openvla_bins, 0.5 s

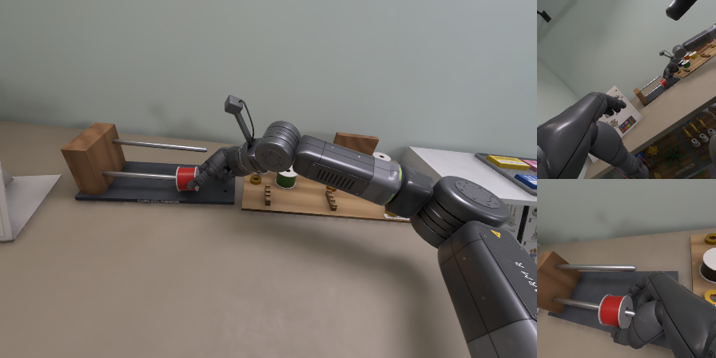R -166 -3 516, -84 54 10, -12 -37 92, 35, tips 15 12 124, 15 79 126, 6 45 62, -10 43 55, -22 42 50. L -333 158 -109, -9 40 91, -9 91 -41, 96, tips 15 12 123, 21 -106 124, 4 -106 125, -13 -107 122, -28 -104 102. Base. Head -24 20. Camera 1171, 13 -80 -59

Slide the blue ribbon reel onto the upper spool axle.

143 116 126 128 129 128 149 128 116 128 128 142 128 128 127 134 128 127 131 128 127 132 128 128 128 128 128 128 255 128 128 128 128 128 128 128 128 128 128 128 128 128 128 128 128 128 128 128 128
